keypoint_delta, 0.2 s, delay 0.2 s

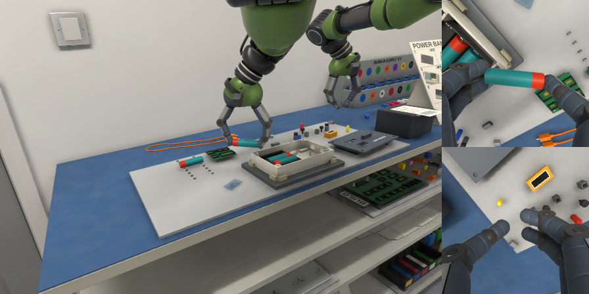R 367 203 842, 0 100 0, -100 0 -2, 12, tips 0 -15 145, 12 14 146, -12 14 146. L 44 224 618, 1 100 0, -95 1 31, 59, tips 0 38 145, 12 -38 146, -12 -38 147. Base. Camera 308, -3 36 93, 100 7 0

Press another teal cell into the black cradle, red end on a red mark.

R500500500505500500496500499t500499500i500500500m500500500 L560502504516500451486500549t500491499i500508499m500508499 B500500500
